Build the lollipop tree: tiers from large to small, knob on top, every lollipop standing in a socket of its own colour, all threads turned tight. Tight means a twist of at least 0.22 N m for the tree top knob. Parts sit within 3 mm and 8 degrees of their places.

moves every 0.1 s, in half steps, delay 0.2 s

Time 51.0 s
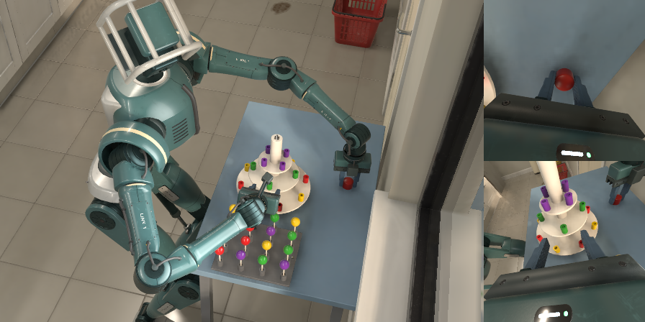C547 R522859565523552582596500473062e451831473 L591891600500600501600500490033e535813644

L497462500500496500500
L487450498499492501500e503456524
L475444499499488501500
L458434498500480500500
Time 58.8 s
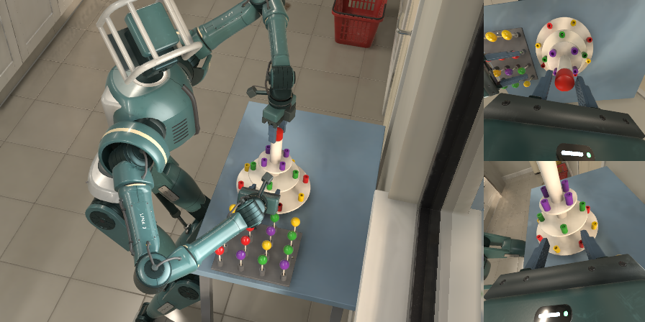C547 R522859565523552582596500473062e451831473 L531833595500600500538500592044e522760667

L500500500500410500491
L500500500500484500500
L500500500500564500491
L501500501500598500491e517524509
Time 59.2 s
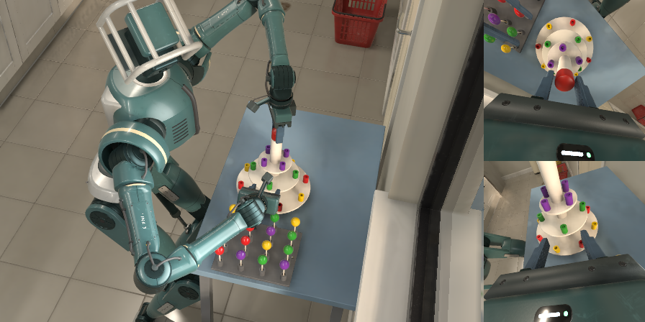C547 R522859565523552582596500473062e451831473 L531833595500600500488500599035e519757666

L501500499500604500500
L501500499500604500500
L501500499500606500491
L501500499500604500500e514524506
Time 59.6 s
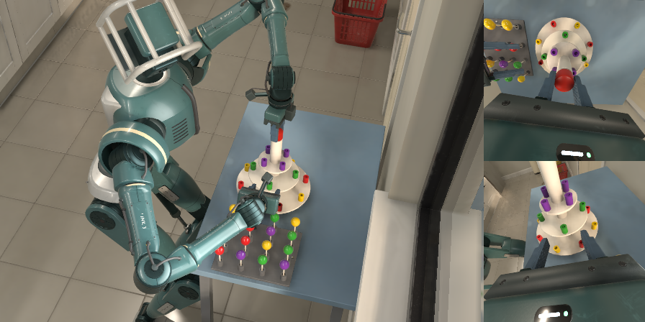C547 R522859565523552582596500473062e451831473 L531833595499600500560500580032e523763668

L501500499500604500500
L501500499500604500500
L500500500499604501500e511524506
L500500500499606501500
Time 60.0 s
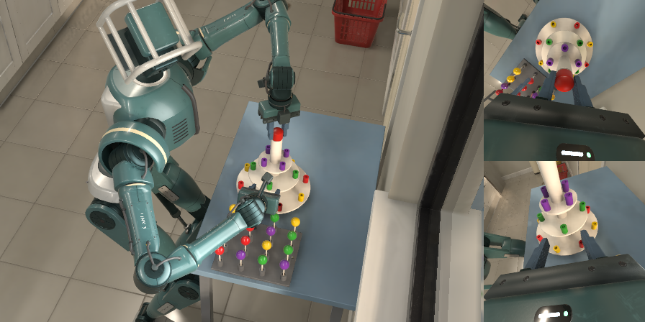C547 R522859565523552582596500473062e451831473 L531833595500600501599500514032e526768669

L500500500499602501500
R500500500 L500500500499602501500e510520502
L500500500500604500500
L500500500500604500500
